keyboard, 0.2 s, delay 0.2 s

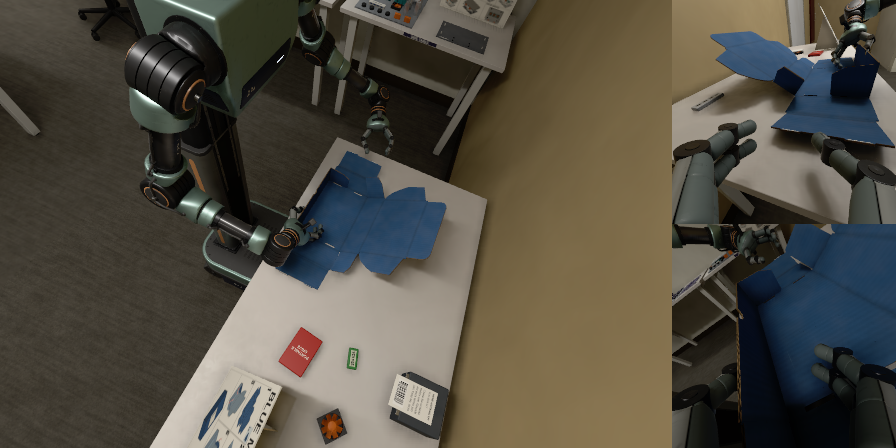R 39 914 533, 38 54 75, 67 40 -63, 63, tips 0 -41 145, 12 41 146, -12 38 146. L 290 902 860, -1 31 -95, -98 21 8, 60, tips 0 39 145, 12 -38 146, -12 -38 146. Base. Camera 1753, 12 86 49, 99 -14 0

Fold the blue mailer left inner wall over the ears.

R> z12 thumb 0 -1 0 L> d3 f8 s3
